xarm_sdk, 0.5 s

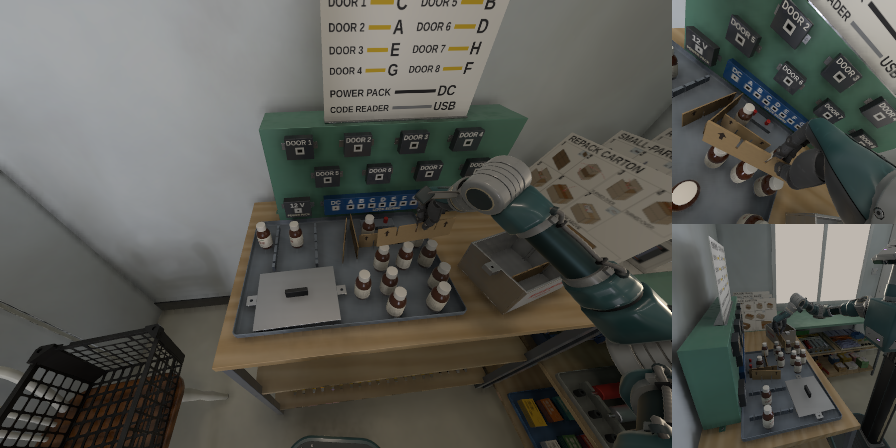R 556 -207 190, 6 0 -100, 99 16 6, 0, tips 15 40 124, 24 51 126, 6 53 124, -10 42 56, -22 42 51. Base. Camera 136 -1 579, 72 3 -69, 4 -100 0
arm.set_servo_cartesian([556.3, -206.8, 189.8, 176.6, 0.3, 99.1])
arm.set_gripper_position(0)
arm.move_thumb(14.6, 39.7, 123.7)
arm.move_index(23.9, 51.4, 125.9)
arm.move_middle(6.3, 52.8, 124.5)
arm.move_ring(-10.5, 42.3, 55.8)
arm.move_little(-21.9, 41.8, 50.6)
base.move(0.0, 0.0, 0.0)

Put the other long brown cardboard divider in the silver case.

arm.set_servo_cartesian([557.4, -334.2, 188.9, 176.7, 0.1, 99.6])
arm.move_thumb(17.6, 60.2, 114.7)
arm.move_index(20.5, 39.8, 120.9)
arm.move_middle(5.5, 44.4, 119.8)
arm.move_ring(-10.7, 42.6, 55.6)
arm.move_little(-21.4, 41.8, 50.5)
base.move(0.1, 0.1, 0.0)
